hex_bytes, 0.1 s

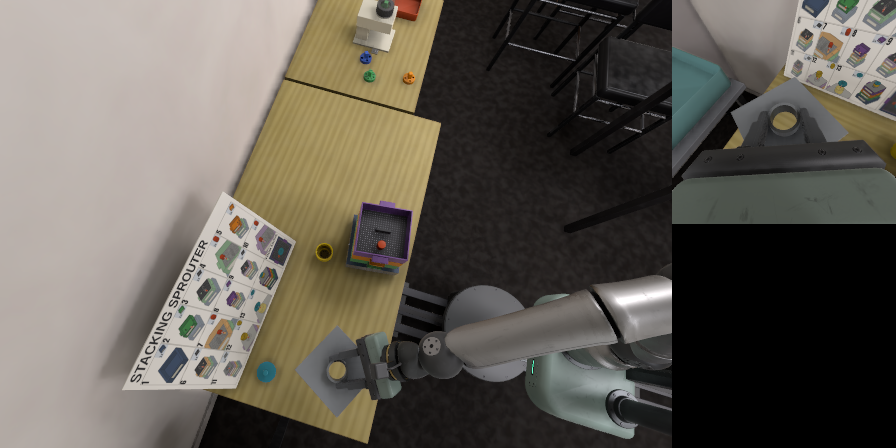R 34 711 -109, -77 60 -21, -26 0 97, 45. Base. Camera 906, 4 96 29, 100 -4 0

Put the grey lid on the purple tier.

81E8EF73875980387CAF4800800800
